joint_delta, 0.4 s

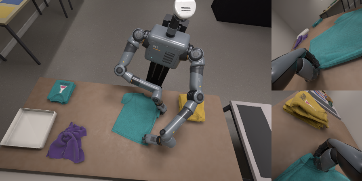R joints 49 21 -82 102 45 -57 10, 379 151 17, -1 -15 -99, 12 98 -15, 0, tips 18 44 120, 25 59 124, 6 59 124, -14 58 121. L joints 53 34 -52 53 104 -58 -69, 657 136 15, 1 -10 -99, -22 97 -10, 0, tips 18 -43 120, 24 -58 123, 6 -57 123, -13 -56 121. Torso joints 701. Base. Camera 877 40 1085, -48 -13 -87, -39 92 7

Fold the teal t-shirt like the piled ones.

R498505499502500501499500t502514494i499487496m500494498r500497500 L502496500494499499499500t501487495i499511497m500505499r500503500 B500500500
